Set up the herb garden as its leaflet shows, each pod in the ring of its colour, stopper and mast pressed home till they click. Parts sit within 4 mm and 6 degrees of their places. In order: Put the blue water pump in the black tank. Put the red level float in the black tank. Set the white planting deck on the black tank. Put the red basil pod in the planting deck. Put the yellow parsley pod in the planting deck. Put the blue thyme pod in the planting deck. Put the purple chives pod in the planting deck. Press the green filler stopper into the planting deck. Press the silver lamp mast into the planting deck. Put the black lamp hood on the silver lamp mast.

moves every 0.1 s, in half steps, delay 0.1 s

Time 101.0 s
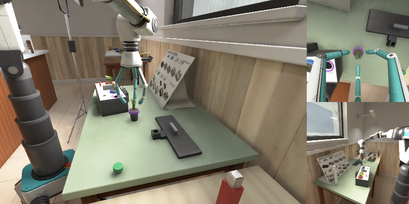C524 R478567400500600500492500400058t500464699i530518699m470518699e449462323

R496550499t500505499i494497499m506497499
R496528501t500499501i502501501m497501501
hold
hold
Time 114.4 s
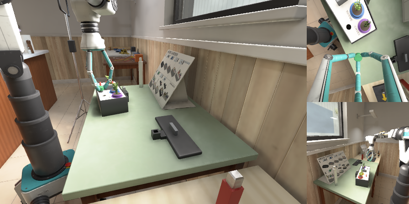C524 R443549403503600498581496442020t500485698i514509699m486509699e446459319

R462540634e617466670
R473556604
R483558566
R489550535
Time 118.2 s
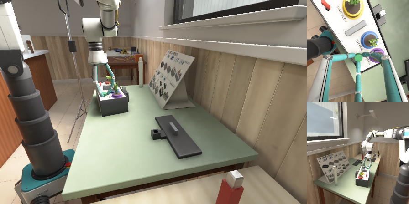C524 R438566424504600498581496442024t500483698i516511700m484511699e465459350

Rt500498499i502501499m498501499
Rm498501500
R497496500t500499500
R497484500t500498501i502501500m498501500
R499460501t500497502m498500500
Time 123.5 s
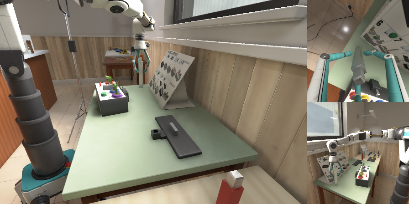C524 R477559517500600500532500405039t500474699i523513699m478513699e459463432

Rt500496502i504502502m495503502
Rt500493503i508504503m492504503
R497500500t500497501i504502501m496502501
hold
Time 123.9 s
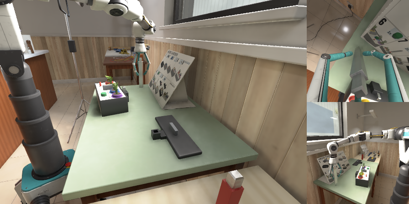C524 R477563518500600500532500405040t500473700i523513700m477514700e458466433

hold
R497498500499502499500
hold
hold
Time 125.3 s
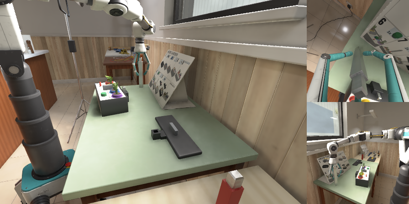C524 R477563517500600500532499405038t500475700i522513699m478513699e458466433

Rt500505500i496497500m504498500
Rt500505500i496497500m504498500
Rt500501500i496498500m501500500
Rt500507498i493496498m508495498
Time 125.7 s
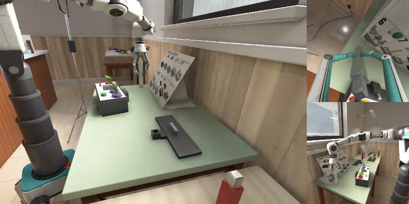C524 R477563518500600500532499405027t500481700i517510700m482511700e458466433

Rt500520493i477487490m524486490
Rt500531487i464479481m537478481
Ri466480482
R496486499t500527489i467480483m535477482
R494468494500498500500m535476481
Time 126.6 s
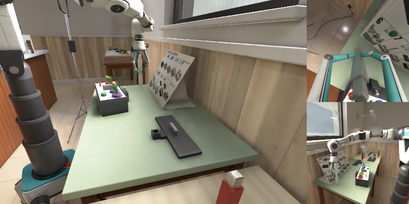C524 R476557515501600500534500406021t500484698i514508698m485511699e461462429

R460430369499464501500
R454436361499462501500m540472477
R453442356499460501500m540471477
R452446355499458501500
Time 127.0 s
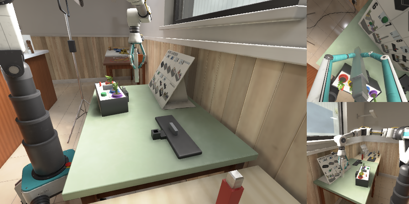C524 R470545493501600501553500415021t500485698i513508698m484511699e469449403

R450452356499458501500
R450458356499458501500
R453472368497460500500e498486371
R458484385497464500500e493492390
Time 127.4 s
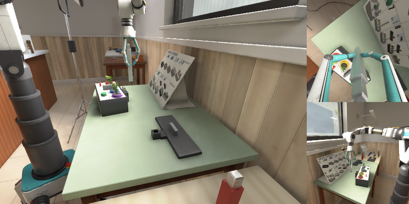C524 R463538470501600501570500429021t500484698i513508698m484511699e470445381

R465498412496472501500e493498418
R476508440497482503500
R484512466497490503500
R490508484
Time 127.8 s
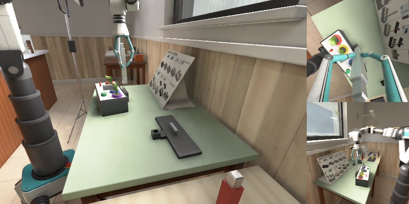C524 R458538457501600501580499440021t500484698i513508698m484511699e469445372

Rm540470476
R496500499
hold
hold
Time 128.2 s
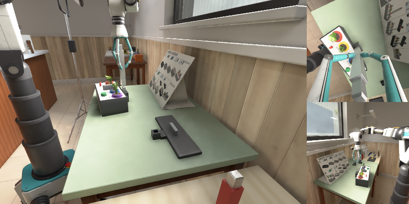C524 R457539455500600500581500441020t500484698i512508698m484510699e469445370

hold
hold
R497498500499498499500
R499500501494496497500
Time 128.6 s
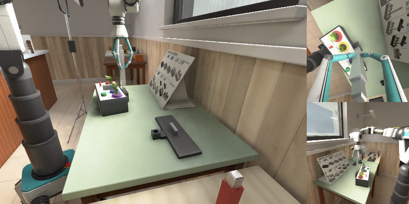C524 R457539455500600500581500441020t500484698i512508698m483510699e469445370

R500504503493496498500
R500508503
R499510501
R499512499499500499500
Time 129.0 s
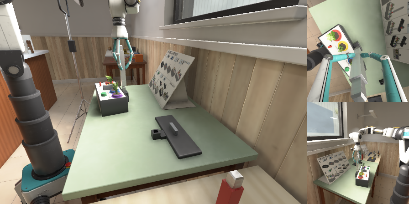C524 R457540455501600497582497443020t500484698i512508698m483510699e470445372

R497512500
R497512500t499531487i464478480
R497512500
R497512500
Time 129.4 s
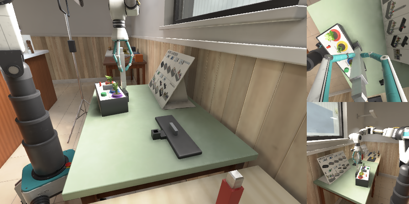C524 R458543455501600496582497443020t500484698i512508698m483510699e470446373

R497512500
R497512500
R496510501
R497506500
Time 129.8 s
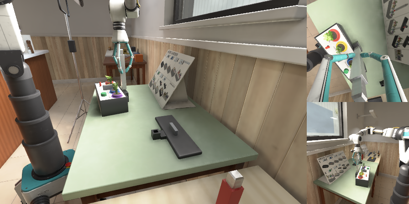C524 R458545455501600497582497443020t500484698i512508698m483510699e470447373

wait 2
R497498500
hold
Rt499531487i465478481m541471475
R497502500
R497506500
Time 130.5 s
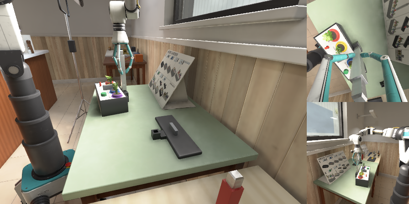C524 R458546455501600497582497443021t500484698i512508698m483510699e470448373

R497510500
R496512501
R496512501
R496512501
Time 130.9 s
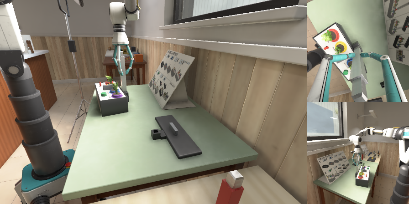C524 R458548455501600497582497443021t500484698i513508698m484510699e470449374

R497512500
R497514500
hold
Rt499531488i466479482m540471476
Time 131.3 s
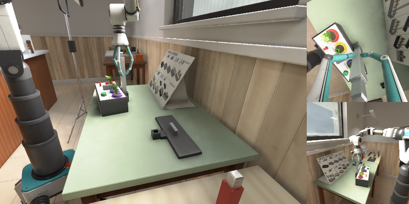C524 R458549455502600497582497443020t500484698i512508698m484510699e470449374

R497506500
R497500500
R496496499
R496494499
R496492499
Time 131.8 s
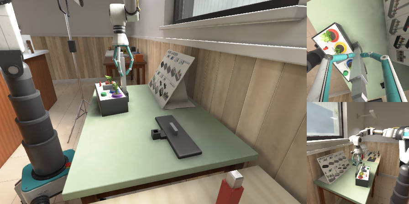C524 R458549455501600497582497443020t500484698i512508698m484510699e470449374

Rt499531487i467479482m541470474
Rt499531487m542470474
Rt499531487
Rt499531487
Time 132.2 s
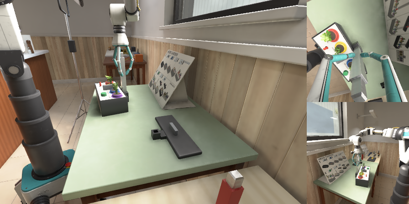C524 R458548455501600497582497443021t500483698i513508698m484509699e470449374

Rt499531487
Rt499531488
Rt499531488i467479483
Rt499516495i483489493m522484490
R497492500t500500499i499500500m500500501
Rt500499500i501500500m499500500
R497492500t500499500i501501500m499501500
Rt500499500i501501499m499500499
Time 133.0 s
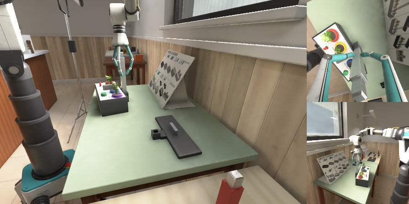C524 R458548455502600497582497443026t500481699i515509699m482511700e470449374

Rt500498499i501501499m499501499
Rt500491500i509505500m493504500
Rt500488501i511506501m492505500
Rt500492501
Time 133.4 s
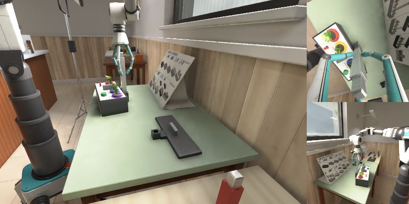C524 R458547455501600497582497443033t500476698i518511698m479512699e470449374

hold
R496494501
R496474501
R496446501i501500500e495472489
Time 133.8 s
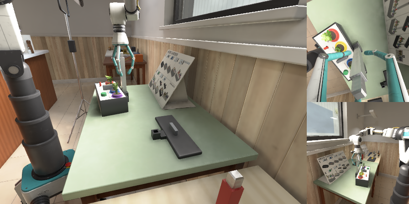C524 R458547455501600497582497443049t500468699i526515699m473516699e470449374

R499404501
R499372501
R497350500
R497346497t500502500i498499500m502499500
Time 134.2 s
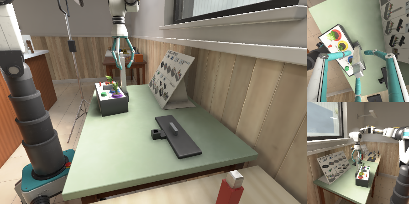C524 R458536455502600497582497443050t500468699i527515699m473516699e469443372

R506362489499498501500t500504500i496498500m504498500e485452470
R519384476499494501500t500504500e484460460
R546414447500486500500t500504500i496498500m504498500
R569442416501478501500t500504500i497498500m503498500
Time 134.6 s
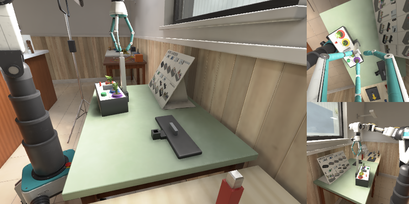C524 R460512453501600497583497444041t500473699i523513699m477514699e466434366

R590472388501472501500t500508498i490495497m510494497
R598494374500468503500t500501500i499500500m501499500
R601512369500468500500t500508498i490495497m509494497e464544385
R600526367500468500500t500498501i504502502m496502502e459544392
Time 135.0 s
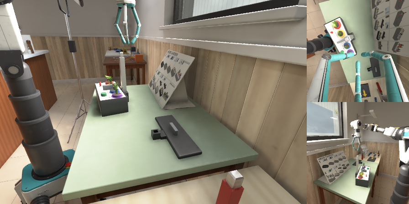C524 R472507439501600498589498455027t500479698i516510698m483510698e463438352

R597538367500468500500
R594546370500466500500
R594554373500466500500
R593562374500468500500
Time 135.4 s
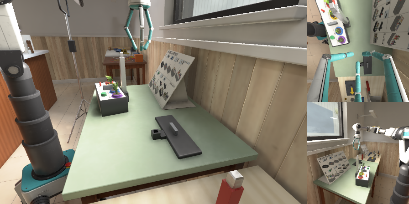C524 R488512418500600499596500472033t500477699i520512699m480511699e456445335

R590570377500468500500
R587578380500470500500
R581588385501470499500
R578600391500472497500
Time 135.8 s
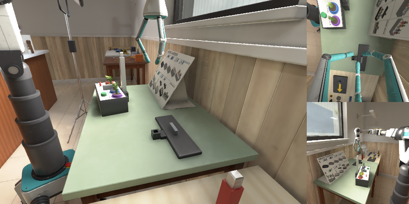C524 R502523398499600500599501489034t500477699i520512700m480512700e451452326

R571612401500474497500e487524487
R565624412500476497500e499518499
R555636427500480497500
R542642443500484497500
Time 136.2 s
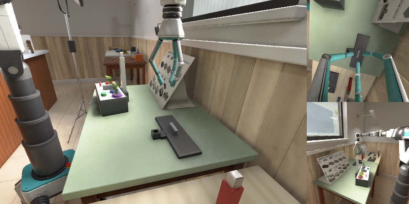C524 R515541382499600500600501504034t500477699i520512700m480512700e449456323

R528636459500490497500
R516622473500494497500
R507594487
R501566496
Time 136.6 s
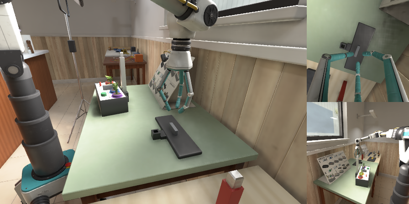C524 R521563374499600500599501511034t500477699i520512700m480512700e451460326

R499536499
hold
hold
R496498501500500500500
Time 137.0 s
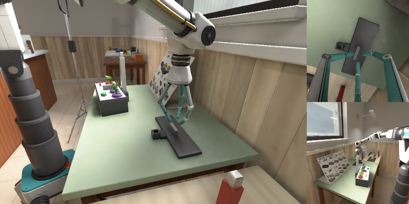C524 R522572373500600500599500511034t500477699i520512700m480512700e453462328

hold
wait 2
R497508500
R497522500
R497538500
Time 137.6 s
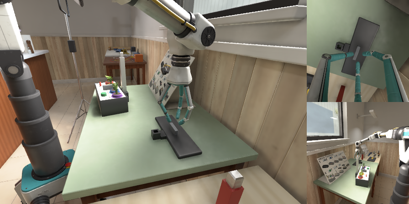C524 R522572373500600500599500511034t500477699i520512700m480512700e453462328

R496544501
R496540501
R496532501
hold
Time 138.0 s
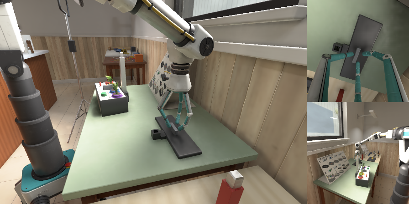C524 R522579373500600500599500511034t500477699i520512700m480512700e454464330

hold
hold
hold
R497498500t500502500i498499500m503499500
R497500500t500504500i496497500m504498500
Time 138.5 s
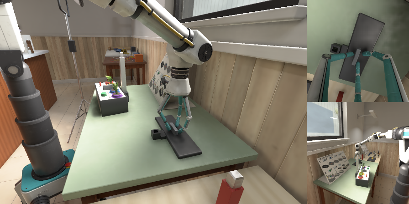C524 R522581373500600500599500511034t500477699i520512700m480512700e455465331

Rt500504500i496497500m504497500
Rt500504500i496497500m504497500
Rt500499500i496498500m504497500
Ri495498500m505497500
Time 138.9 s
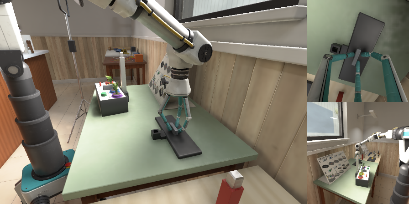C524 R522582373500600500599500511023t500481699i515508699m485509700e455465331

Ri496498500m505497500
Ri496498500m505497500
R494496500i496497500m505496499
Ri496497500m505496499
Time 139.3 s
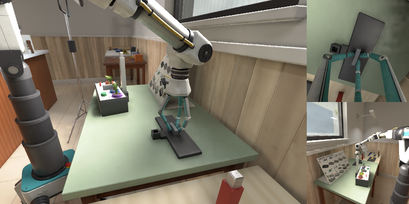C524 R522582373500600500599500511017t500479699i510506700m490507700e455465331

Ri496497500m505496499
Ri495498500m505496500
Ri496498500m505497500
Rt500507498i491495496m509494496
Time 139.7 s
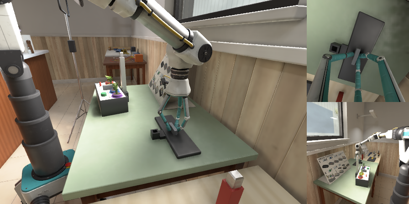C524 R522582373500600500599500511011t500478699i506503700m494504700e455465331

Rt500523492i473485485m527484485
Rt500536485i458476471m542475471
R496482501t500539482i454474466m545473466
R496458501i454474467m545473467
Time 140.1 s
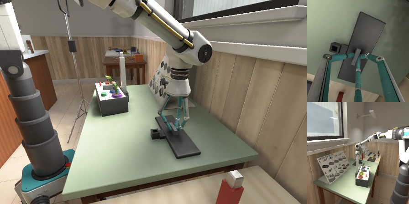C524 R521582373500600500599500511005t500482698i503502699m497503699e455465331

R493422504500506500500e490476481
R487386507500514500500t500537484e479468470
R477360511500528500500e474466461
R464348518500542500500
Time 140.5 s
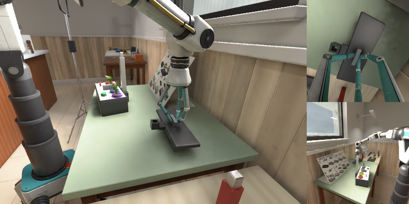C524 R521570374500600500600500507005t500483697i503503699m497504699e453462328

R453350526499558501500
R443360536499570501500
R436374543500580503500
R427388548500586503500
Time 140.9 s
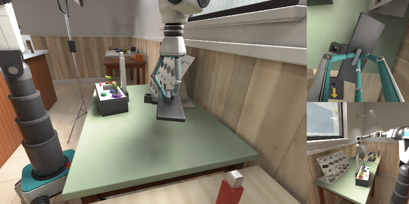C524 R514548378501600500597500477004t500483697i503503699m497504699e447458321

R426400552499588501500
R421410557499588501500
R423420561499588501500
R420428564499588501500
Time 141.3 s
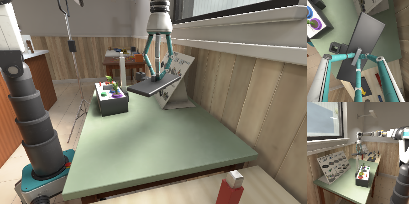C524 R501531387500600500572500430004t500483697i503503699m497504699e445456318

R418434565499588501500
R417438569499588501500
R414442572500588503500e514478520
R414446575499588501500
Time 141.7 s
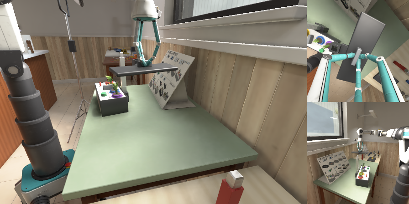C524 R490523396500600499537500407004t500483697i503503699m497504699e446455319

R412450579499588501500
R411452581499588501500
R408456583499588501500
R408458586499588501500
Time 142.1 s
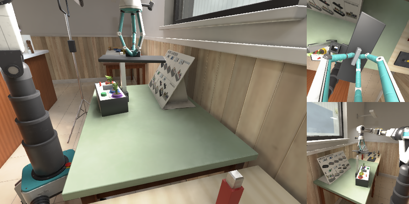C524 R475514410499600499484499401004t500483697i503503699m497504699e451449327

R405462589499588501500e533456560
R404464593499588501500e534454567
R402466597499588501500e535452577
R399470603499588501500e535448588
